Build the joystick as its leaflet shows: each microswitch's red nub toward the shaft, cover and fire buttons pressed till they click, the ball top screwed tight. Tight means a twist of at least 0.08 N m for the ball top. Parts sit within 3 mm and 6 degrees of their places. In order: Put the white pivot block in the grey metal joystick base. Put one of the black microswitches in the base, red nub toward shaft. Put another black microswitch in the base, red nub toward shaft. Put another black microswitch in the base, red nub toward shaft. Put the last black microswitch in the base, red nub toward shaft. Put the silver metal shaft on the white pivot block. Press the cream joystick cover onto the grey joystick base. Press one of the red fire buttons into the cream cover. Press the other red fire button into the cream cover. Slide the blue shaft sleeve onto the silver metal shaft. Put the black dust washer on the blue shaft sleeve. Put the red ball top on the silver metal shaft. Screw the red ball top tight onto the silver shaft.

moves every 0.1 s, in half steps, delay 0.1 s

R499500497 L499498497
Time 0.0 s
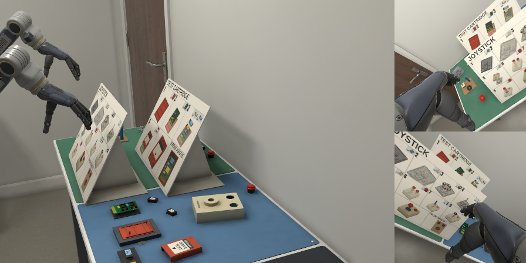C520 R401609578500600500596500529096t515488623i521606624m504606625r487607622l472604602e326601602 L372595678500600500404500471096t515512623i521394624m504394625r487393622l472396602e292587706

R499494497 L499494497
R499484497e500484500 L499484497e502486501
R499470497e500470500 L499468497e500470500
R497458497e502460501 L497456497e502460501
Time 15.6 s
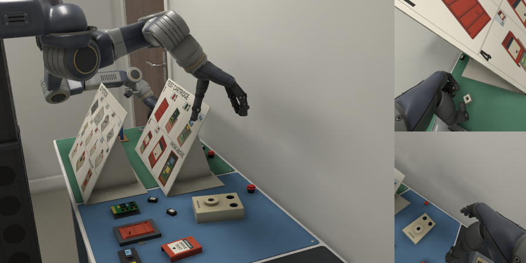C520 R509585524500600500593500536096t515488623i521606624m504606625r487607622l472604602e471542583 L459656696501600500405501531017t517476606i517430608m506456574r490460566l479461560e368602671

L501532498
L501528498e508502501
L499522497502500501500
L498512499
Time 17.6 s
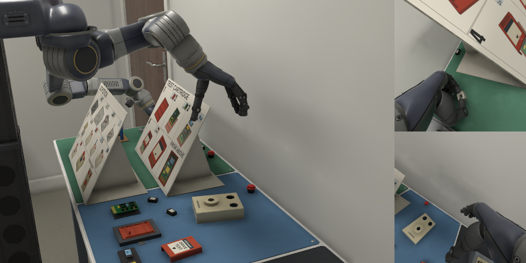C520 R509585524500600500593500536096t515488623i521606624m504606625r487607622l472604602e471542583 L459665696500600500405500532007t518469607i518439608m506456570r491460562l479461556e370604670

Lm500500497r500499497l500499498
L499498497
L499488497m500499498
L499478497r499499499l500499499
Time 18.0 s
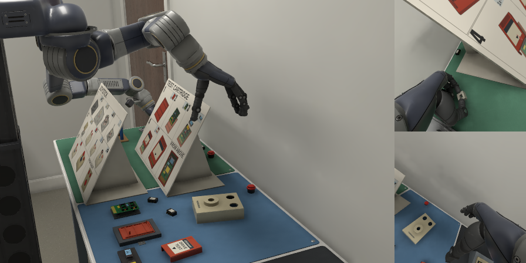C520 R509585524500600500593500536096t515488623i521606624m504606625r487607622l472604602e471542583 L459664696500600500405500532007t518469607i518439608m506456567r491459559l479460554e369604670

L497472501500492500500
L496472505500484500500
L493472517500476500500
L489472528500468500500
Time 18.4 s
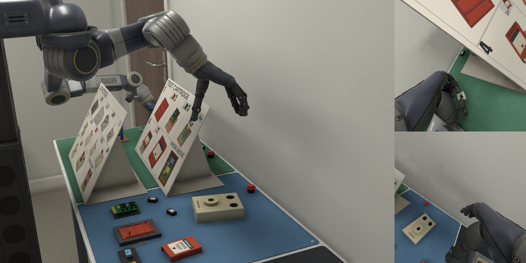C520 R509585524500600500593500536096t515488623i521606624m504606625r487607622l472604602e471542583 L459659698500600500403500524007t518469607i518439608m506455566r490459559l478459553e368603669

L485476537500464500500
L482482540501462498500e485498494
L484486541501462498500
L481488542500462500500
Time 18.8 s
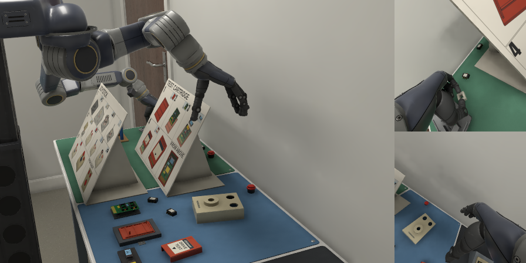C520 R509585524500600500593500536096t515488623i521606624m504606625r487607622l472604602e471542583 L456654706500600500400500496007t518469607i518439608m506455566r490459559l478459553e364603668

L480492544500462500500
L482494545502462501500
L483494543502464501500
L484496541500464500500
